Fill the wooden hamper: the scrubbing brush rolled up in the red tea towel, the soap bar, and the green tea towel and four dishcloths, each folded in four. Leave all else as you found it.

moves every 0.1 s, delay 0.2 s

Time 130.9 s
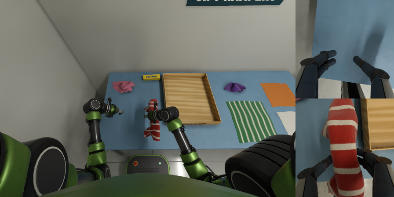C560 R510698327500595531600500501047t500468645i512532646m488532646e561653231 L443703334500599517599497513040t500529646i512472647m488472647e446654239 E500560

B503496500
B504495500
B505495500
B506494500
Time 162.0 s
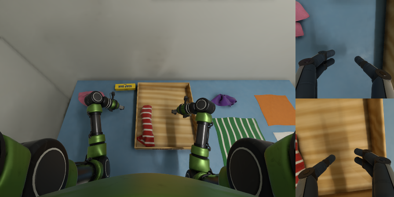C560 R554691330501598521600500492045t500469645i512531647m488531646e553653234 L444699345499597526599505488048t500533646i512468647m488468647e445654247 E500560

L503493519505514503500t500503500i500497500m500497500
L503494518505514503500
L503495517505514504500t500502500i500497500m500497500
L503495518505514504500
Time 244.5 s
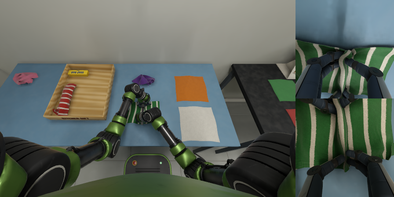C560 R493714327507597522600493501003t500492640i512511643m488512643e556654244 L493715357498600500600502501001t500508639i512489643m488489642e453649274 E500560

R500500499500500499500t500491504i500507503 Lt500508504i500494502m500494502
Rt500494502m500508503 Lt500511504i500492503m500492503
R500502500500500498500t500495502m500506502 L500500500500500501500t500510504i500492503m500492503
Rt500495502m500505502 Lt500510503i500494502m500493502
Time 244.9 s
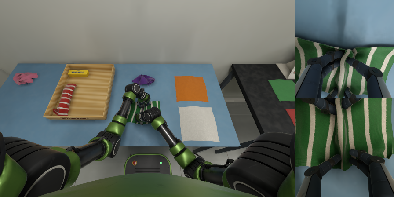C560 R493714327508597522600492501020t500482644i512520647m488517646e556654245 L493714357498600500600502501009t500512643i512486645m488486645e453649274 E500560

Rt500495502 Lt500508502i500495501
R501503499t500495502 Lt500508502m500496501
Rt500495502 Lt500507502
Rt500495502
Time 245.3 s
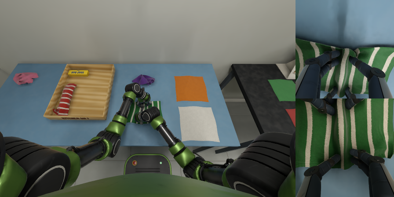C560 R493714328509597523600491501023t500481645i512520647m488521647e555654246 L493714357497600500600503501023t500519645i512479647m488479647e454649275 E500560

Rt500494502 Lt500506502i500501500m500499500
Rm500501500
Rt500499500i500498499m500498499 Lt500503501m500501500
R501504499500500499500t500498501i500498500m500497500 Lt500496499i500504499m500505499
R501504499500500498500t500499501i500499500m500499500 L500504499500500501500t500490497i500508497m500509497
Rt500504499i500496499m500496499 L500504499500500502500t500487495i500510496m500511496
R500504499500500497500t500510496i500492497m500492497 Lm500509497
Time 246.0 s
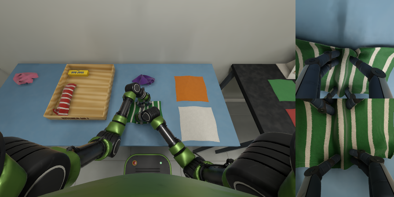C560 R493714328509597523600490501022t500481645i512519647m488520647e555654245 L493714358497600500600503501021t500519645i512481646m488481647e453649275 E500560

R501504499500500497500t500513495i500490496m500489496 L499501499500500502500t500494498i500505499
R500502499500500497500t500509497i500493498 L500500499t500497500m500504500
R500501498500500497500i500496499 L500500499500500502500t500497500i500503500
R500501498500500497500t500503500i500497500m500496500 Lt500496499i500504499m500504499
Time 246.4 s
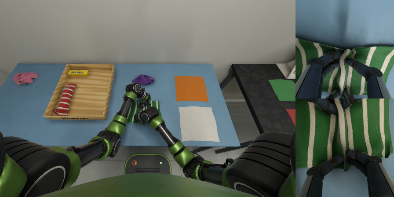C560 R493714328512597523599487501003t500491641i512511644m488512644e555654246 L493715357495600500600505501003t500509641i512488644m488489643e454649274 E500560

R500501499500500497500 L500501499500500502500i500505499
R500501499500500497500t500504499i500496499m500496500 L500501499500500502500t500496499m500505499
R500502499500500497500t500505498i500495499m500495499 L500502499500500502500
L500502499500500502500t500495499
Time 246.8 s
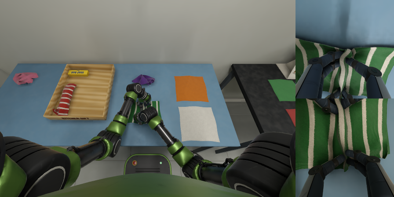C560 R493714327516596523599484501000t500492642i512509644m488510644e554654247 L493715357493600500600507501002t500509642i512489644m488490644e454649275 E500560

L500502499500500502500i500505499
R500502499500500499500
Lt500495498i500506498m500506498
Lt500494498
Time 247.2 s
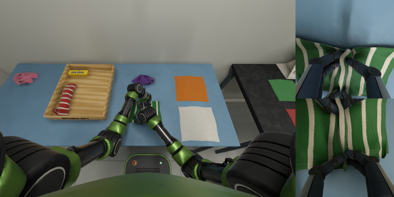C560 R493714328518596523598482501000t500492642i512509645m488510644e554654248 L493714357491600500600509501002t500508642i512489645m488490645e455649275 E500560

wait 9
R501499499 L499499499
R501495499 L499495499
R500491499m500495499 L499491499i500506498
R500489499t500506498 L500488499
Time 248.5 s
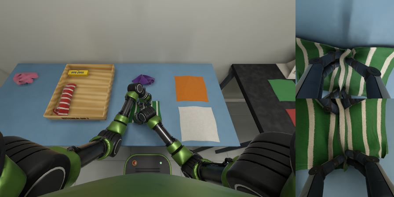C560 R493714328518596523598481501000t500492642i512508645m488510644e553654248 L493714357491600500600509501001t500508642i512489645m488490645e455649275 E500560

R500487499i500495498 L500487499i500506498m500506498
R500487499 L500487499
R500487499501500501500t500506498m500495498 L500487500501500500500
R500486499501500503500i500494498 L500487500501500499500m500506498
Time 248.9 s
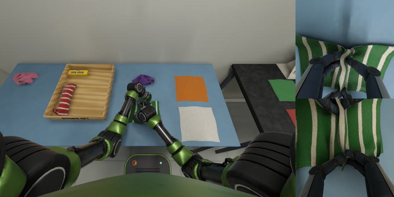C560 R493711327518596523598481501000t500493642i512509645m488509644e554654247 L493711357491600500600509501001t500508643i512490645m488490645e455649274 E500560

R501486499501500503500 L500486499502500498500
R501486499502500503500 L500485499502500498500
R500486498502500503500t500506497m500494498 L500485499502500498500t500493497
R500485498502500504500 L500485499502500498500m500506498
